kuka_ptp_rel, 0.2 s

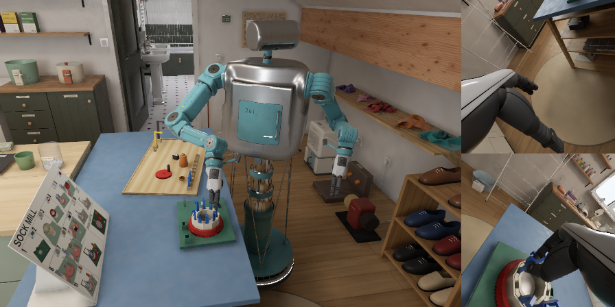R joints 58 21 -72 91 24 -67 56, 542 -39 121, 6 3 -100, 97 24 7, 0, tips 16 36 124, 16 56 125, 7 45 63. L joints -45 14 34 144 38 -73 -4, 192 365 90, -14 -3 -99, -99 -5 14, 96, tips 15 12 123, 21 -106 124, 4 -106 125. Torso joints 392. Base. Camera 1375 311 794, -84 -30 -45, -34 94 1

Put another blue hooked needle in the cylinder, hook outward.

R: PTP_REL {A1 -0.45, A2 -0.16, A3 -0.15, A4 -0.57, A5 -0.48, A6 0.62, A7 0.06}
